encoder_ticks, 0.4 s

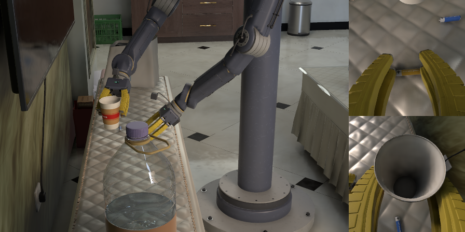R joints 28 22 -64 51 -57 21 -102, 607 -113 108, 49 64 -59, 79 -61 0, 71. L joints 19 2 -78 45 -42 -35 -68, 496 -45 21, 72 -27 -64, -35 -94 0, 42. Camera 1168 1697 821, -39 -85 -36, -91 42 -1
2365,2300,1324,2626,1398,2286,884,71,2268,2074,1158,2562,1571,1649,1269,42

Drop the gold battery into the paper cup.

2365,2300,1324,2626,1398,2286,883,68,2318,2183,1096,2774,1758,1658,1067,32
